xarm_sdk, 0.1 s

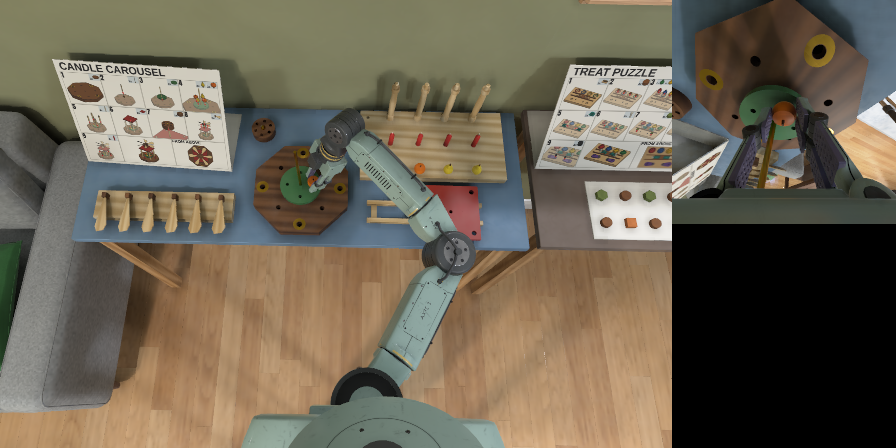R 783 127 84, -8 31 -95, -87 -48 -9, 30. Base. Camera 251 56 1236, 33 1 -94, 2 -100 0
arm.set_servo_cartesian([783.3, 126.6, 83.6, -174.6, 18.1, -59.3])
arm.set_gripper_position(214)
base.move(0.0, 0.0, 0.0)

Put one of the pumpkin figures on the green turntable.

arm.set_servo_cartesian([783.3, 126.6, 81.6, -174.6, 18.1, -59.3])
arm.set_gripper_position(160)
